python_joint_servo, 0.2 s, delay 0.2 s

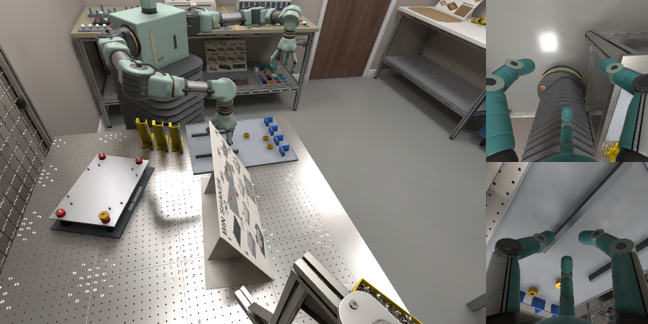R joints 95 27 -105 88 -112 92 61, 545 -140 64, 0 0 -100, -88 48 0, 37, tips 0 -27 147, 23 13 147, -23 13 146. L joints 90 63 -75 92 -139 132 -32, 487 425 178, 0 1 -100, 97 -23 0, 94, tips 0 55 146, 47 -27 147, -47 -27 147. Torso joints 313. Base. Camera 1067 -810 767, -39 61 -69, 81 58 6
right.servo_j([1.665, 0.480, -1.839, 1.540, -1.961, 1.611, 1.058])
right.gripper.move(0.037)
right.move_thumb(0.000, -0.027, 0.147)
right.move_index(0.023, 0.013, 0.147)
right.move_middle(-0.023, 0.013, 0.146)
left.servo_j([1.571, 1.097, -1.310, 1.610, -2.418, 2.310, -0.566])
left.gripper.move(0.094)
left.move_thumb(0.000, 0.055, 0.146)
left.move_index(0.047, -0.027, 0.147)
left.move_middle(-0.047, -0.027, 0.147)
torso.move(0.313)
base.move(0.000, 0.000, 0.000)

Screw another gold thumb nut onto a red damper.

right.servo_j([1.646, 0.180, -1.856, 1.321, -1.894, 1.573, 0.517])
right.gripper.move(0.038)
right.move_middle(-0.024, 0.012, 0.147)
left.servo_j([1.571, 1.097, -1.309, 1.611, -2.417, 2.310, -0.564])
left.gripper.move(0.093)
left.move_index(0.048, -0.028, 0.147)
left.move_middle(-0.047, -0.027, 0.146)
